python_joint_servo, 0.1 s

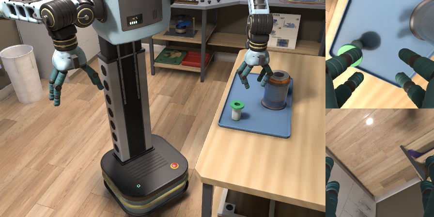R joints -9 109 18 105 110 -92 -70, 409 -414 290, 0 0 -100, 0 100 0, 112, tips 19 -66 131, 19 66 131, -19 66 131, -19 -66 131. L joints 98 38 -107 84 -82 79 108, 539 200 149, 0 1 -100, 44 90 1, 45, tips 18 31 131, 19 -30 131, -19 -30 131, -19 30 131. Torso joints 712. Base. Camera 1186 -647 752, -68 46 -57, 58 81 -4
right.servo_j([-0.163, 1.895, 0.311, 1.841, 1.915, -1.614, -1.217])
right.gripper.move(0.112)
right.move_thumb(0.019, -0.066, 0.131)
right.move_index(0.019, 0.066, 0.131)
right.move_middle(-0.019, 0.066, 0.131)
right.move_ring(-0.019, -0.066, 0.131)
left.servo_j([1.719, 0.669, -1.873, 1.461, -1.438, 1.379, 1.880])
left.gripper.move(0.045)
left.move_thumb(0.018, 0.031, 0.131)
left.move_index(0.019, -0.030, 0.131)
left.move_middle(-0.019, -0.030, 0.131)
left.move_ring(-0.019, 0.030, 0.131)
torso.move(0.712)
base.move(0.000, 0.000, 0.000)

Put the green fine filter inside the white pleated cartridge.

right.servo_j([-0.161, 1.895, 0.311, 1.840, 1.916, -1.616, -1.217])
left.servo_j([1.664, 0.531, -1.905, 1.434, -1.444, 1.295, 2.083])
left.gripper.move(0.037)
left.move_thumb(0.018, 0.030, 0.131)
left.move_index(0.019, -0.028, 0.130)
left.move_middle(-0.019, -0.028, 0.130)
left.move_ring(-0.019, 0.028, 0.130)
